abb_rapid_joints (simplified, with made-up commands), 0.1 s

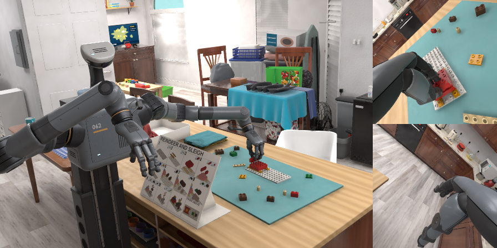R joints 75 67 -39 115 -108 97 -121, 495 -102 409, 0 0 -100, 100 0 0, 96, tips 17 -13 122, 29 106 123, 6 107 125, -18 107 121. L joints -43 55 47 75 101 -67 -63, 179 741 76, 0 0 -100, -100 9 0, 10, tips 17 -34 123, 25 -59 125, 6 -60 124, -14 -43 56. Torso joints 756. Base. Camera 1435 -650 862, -76 58 -30, 63 77 -8
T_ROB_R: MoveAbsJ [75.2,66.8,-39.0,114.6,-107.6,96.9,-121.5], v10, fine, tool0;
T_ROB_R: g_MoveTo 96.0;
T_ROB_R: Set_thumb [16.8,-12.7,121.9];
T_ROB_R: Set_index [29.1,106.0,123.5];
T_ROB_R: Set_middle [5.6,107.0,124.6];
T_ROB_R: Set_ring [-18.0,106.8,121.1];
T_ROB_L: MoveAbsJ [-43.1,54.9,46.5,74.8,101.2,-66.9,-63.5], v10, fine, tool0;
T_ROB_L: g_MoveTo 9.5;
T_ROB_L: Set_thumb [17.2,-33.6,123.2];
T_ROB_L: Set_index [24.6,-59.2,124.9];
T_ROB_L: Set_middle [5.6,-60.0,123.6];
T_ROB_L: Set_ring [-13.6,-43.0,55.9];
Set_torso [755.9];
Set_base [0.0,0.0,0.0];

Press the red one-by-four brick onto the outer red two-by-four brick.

T_ROB_L: MoveAbsJ [-43.1,55.1,46.3,74.6,101.1,-67.0,-63.6], v10, fine, tool0;
T_ROB_L: g_MoveTo 0.0;
T_ROB_L: Set_thumb [22.4,-61.5,112.2];
T_ROB_L: Set_index [22.6,-41.4,117.3];
T_ROB_L: Set_middle [5.6,-48.7,118.0];
T_ROB_L: Set_ring [-13.4,-42.6,56.3];
Set_base [0.2,0.0,0.0];
